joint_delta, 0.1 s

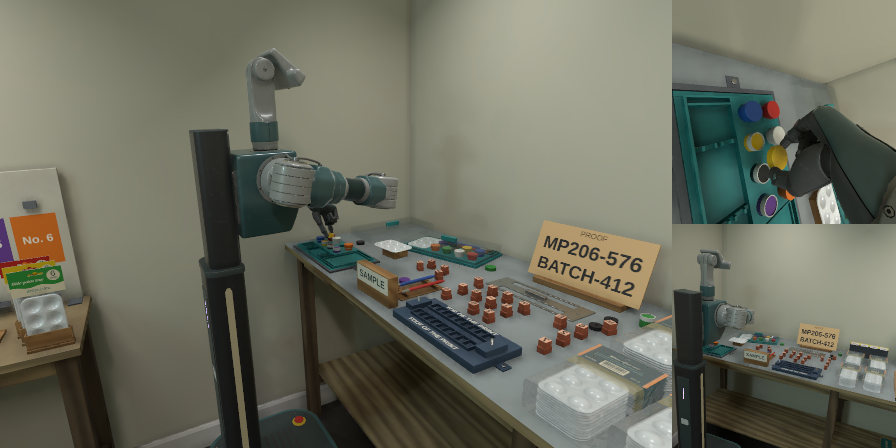R joints 77 -15 -96 104 -142 98 -111, 343 260 70, 20 -25 -95, 75 66 -1, 16, tips 14 26 124, 15 70 126, 7 44 67, -10 42 60, -22 40 54. Torso joints 636. Base. Camera -270 -1091 488, 42 87 -25, 90 -44 -4

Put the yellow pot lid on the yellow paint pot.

R474461495448471490484485t500506499i501493499m500500500r500500500l500500500 B500500500
